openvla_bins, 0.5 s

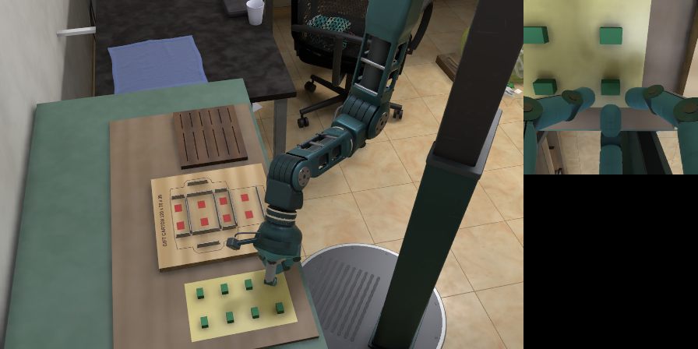R 32 206 1153, 0 70 71, 30 -68 67, 18, tips 0 -25 152, 21 12 152, 1 -1 144. Base. Camera 1016, 0 -70 -71

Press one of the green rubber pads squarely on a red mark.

127 134 134 128 128 128 34 128 128 128 128 128 128 128 128 128 128 128 128
